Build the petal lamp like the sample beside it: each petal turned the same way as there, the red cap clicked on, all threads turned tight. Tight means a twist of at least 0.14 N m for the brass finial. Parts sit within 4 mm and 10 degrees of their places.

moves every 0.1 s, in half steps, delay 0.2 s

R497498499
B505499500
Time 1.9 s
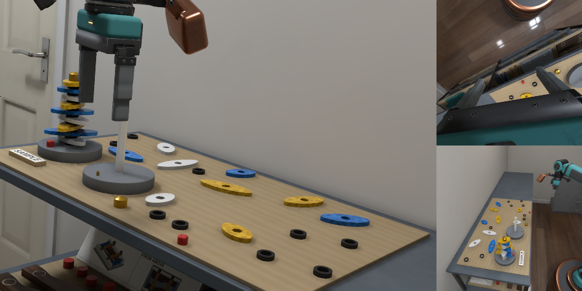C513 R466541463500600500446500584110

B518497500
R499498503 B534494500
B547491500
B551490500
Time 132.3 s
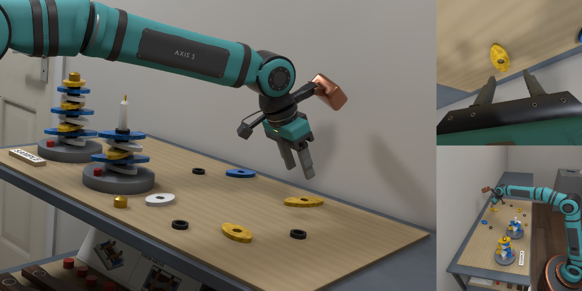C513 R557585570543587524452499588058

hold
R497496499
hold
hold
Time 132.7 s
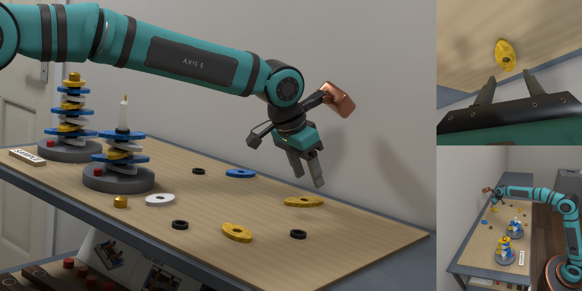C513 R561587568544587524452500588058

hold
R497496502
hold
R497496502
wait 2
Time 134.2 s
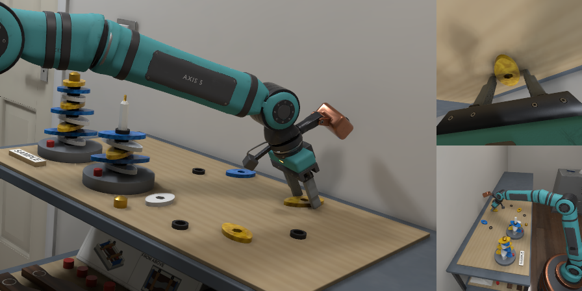C513 R561599569545587522455500589058

hold
R497494499
R493470500
R478442500500498500500
R445422500500492500500
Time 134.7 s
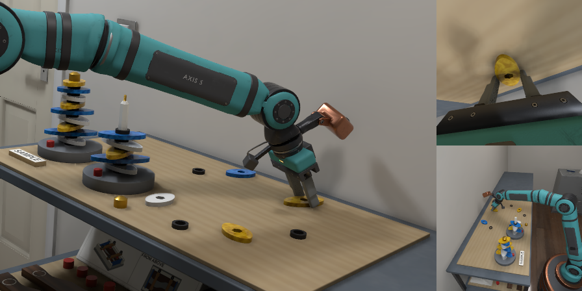C513 R561598569545587522455500589045

R412420499500488500500
R386424500500484500500
R377428500500482500500
R375434502500482500500
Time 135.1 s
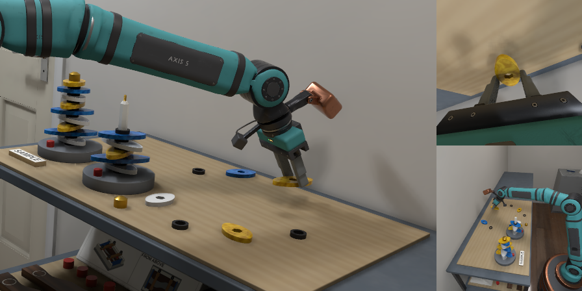C513 R549585569543587525450500587045

R375436502500482500500
R377436500500482500500
R376434499501482502500
R374434500501482502500
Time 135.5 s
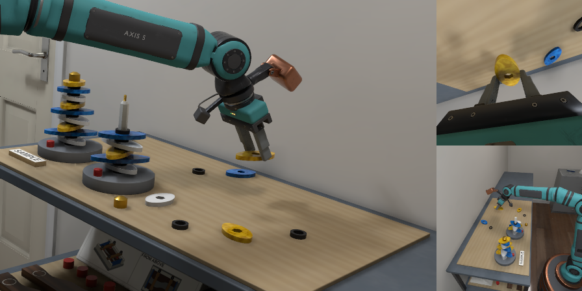C513 R527574569541586529441501581045

R374434500501484502500
R376434499500482500500
R377434500500482500500
R376436499498482501500
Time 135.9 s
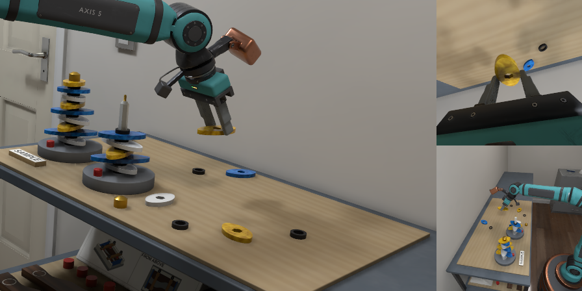C513 R505563569538586534433500574045

R374434500501482502500
R374438500501478502500
R377442500501470502500
R391456501500462500500
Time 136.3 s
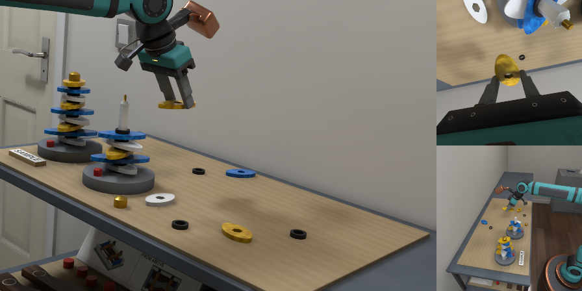C513 R483552570533586538425500566045

R411472502500456500500
R435488502501454502500
R453500501499454503500
R465514501499456503500
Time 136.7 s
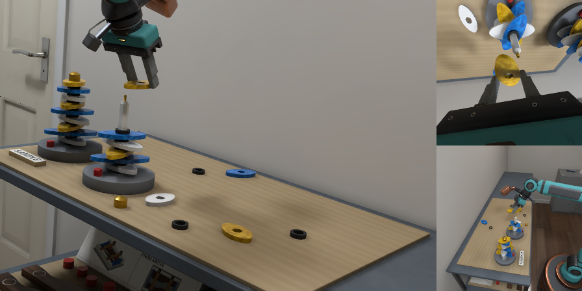C513 R466546570524586545411501545045

R472526501501460502500
R478538500501472502500
R489544498
R496534498
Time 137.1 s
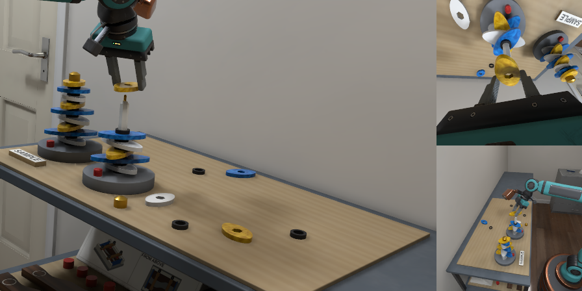C513 R461550570511586549403500522045

R499518498
hold
hold
hold
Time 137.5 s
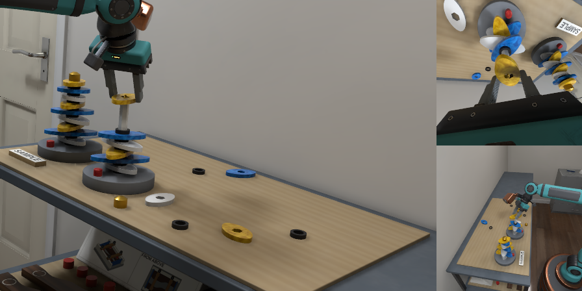C513 R461555570510586549402500521045

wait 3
R499498498
hold
hold
R499500498
R501504497
R501506497
R499506498
hold
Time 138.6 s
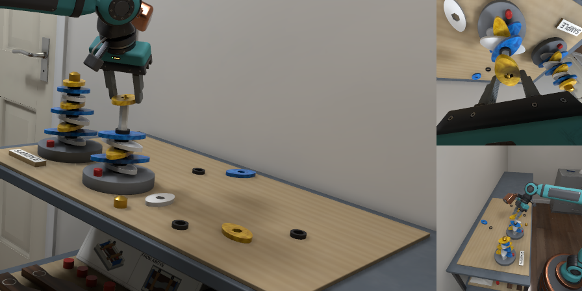C513 R461555570510587549402500521045

R497502499
hold
hold
hold
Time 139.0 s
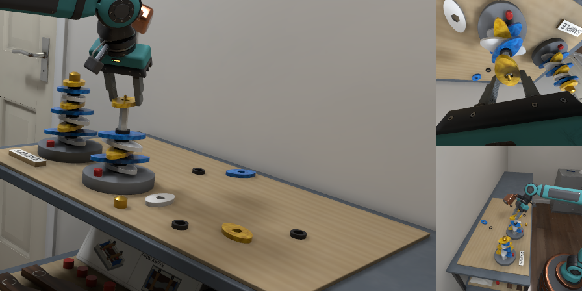C513 R461556570510587549402500521045

R499520498
R499544498
R499562498
R498562497
R496544498
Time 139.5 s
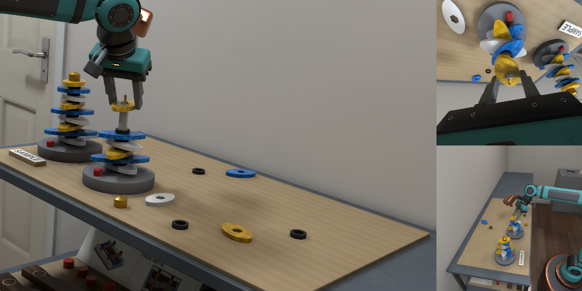C513 R461560570510586549402500521045

R497524499500500500513
R497508499
hold
hold
